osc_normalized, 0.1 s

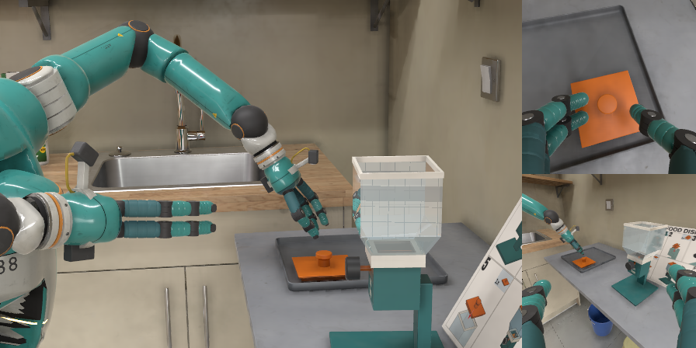R 388 -46 279, 35 92 -17, 94 -34 7, 126, tips 0 -75 146, 12 74 147, -12 74 147. L 419 530 96, 53 6 -84, 12 -99 0, 45, tips 0 32 146, 12 -31 147, -12 -31 147. Base. Camera 810 -849 529, -33 92 -22, 94 34 -2

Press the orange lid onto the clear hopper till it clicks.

[-0.003, 0.001, 0.012, -0.002, -0.006, 0.000, -1.00, 0.000, 0.000, 0.000, 0.000, 0.000, 0.000, 0.000, 0.000, 0.000, 0.010, 0.010, -0.044, 0.000, 0.000, 0.000, 0.27, 0.000, 0.000, 0.000, 0.000, 0.000, 0.000, 0.000, 0.000, 0.000, 0.000, 0.000, 0.000]
